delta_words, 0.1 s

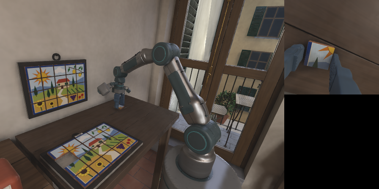R -135 453 931, -5 100 -8, -41 -10 -91, 61. Base. Camera 1332, 4 35 94, 99 -10 0

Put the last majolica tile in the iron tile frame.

R down 1 close 10 B500500500
